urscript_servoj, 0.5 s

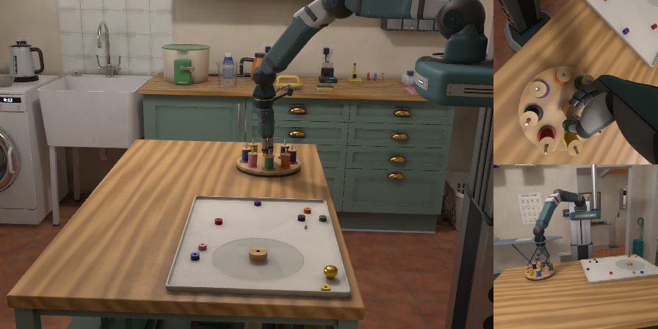R joints 31 79 60 43 -121, 557 -343 949, -1 -59 -81, -2 81 -59, 31, tips 15 25 123, 24 70 125, 6 72 125. Torso joints 911. Base. Camera 399 1516 1469, 12 -94 -31, -99 -13 2
servoj([0.5435, 1.3709, 1.0470, 0.7458, -2.1202])
rq_move(173)
set_thumb([0.015, 0.025, 0.123])
set_index([0.024, 0.070, 0.125])
set_middle([0.006, 0.072, 0.125])
set_torso([0.911])
set_base([0.000, 0.000, 0.0000])

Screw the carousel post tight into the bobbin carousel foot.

servoj([0.5687, 1.4873, 0.7927, 0.8597, -1.0620])
rq_move(209)
set_thumb([0.016, 0.039, 0.120])
set_index([0.023, 0.061, 0.123])
set_middle([0.006, 0.061, 0.122])
set_base([0.000, 0.000, 0.0005])
